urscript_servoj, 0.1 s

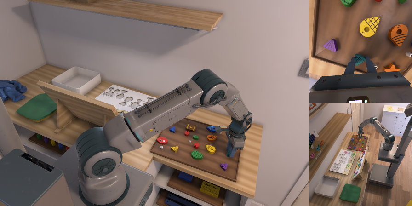R joints 38 66 7 73 -10 42 -147, 575 -350 26, 0 -1 -100, 88 48 0, 31. Torso joints 612. Base. Camera -261 -325 861, 73 34 -59, 44 -90 2
servoj([0.6664, 1.1456, 0.1233, 1.2738, -0.1769, 0.7320, -2.5592])
rq_move(184)
set_torso([0.612])
set_base([0.000, 0.000, 0.0000])

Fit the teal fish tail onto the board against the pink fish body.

servoj([0.6661, 1.1299, 0.1239, 1.2842, -0.1753, 0.7373, -2.5543])
rq_move(252)
set_base([0.000, 0.000, -0.0002])
